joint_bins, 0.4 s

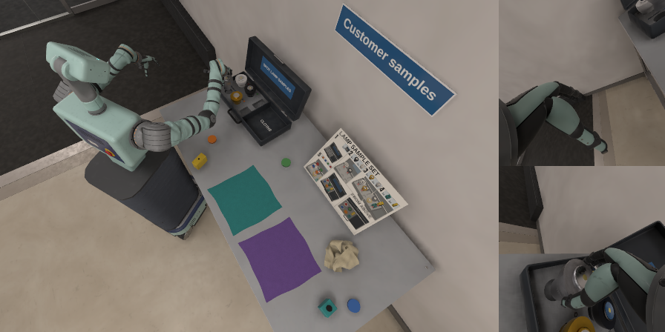R joints 55 16 -14 64 44 -88 42, 662 -154 126, -1 0 -100, 99 11 -1, 63, tips 13 3 104, 18 78 105, 4 78 105. L joints 32 41 -15 121 73 -121 80, 481 236 180, 0 1 -100, -100 0 0, 81, tips 13 11 103, 18 -89 104, 3 -89 105. Torso joints 295. Base. Camera -224 -816 1207, 37 22 -90, 48 -88 -2

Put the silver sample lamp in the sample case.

124 126 124 120 122 143 123 151 128 128 128 128 128 128 128 128 128 128 128 128 128 128 128 128 255 128 128 128 128 128 128 128 128 128 128 128 128 128
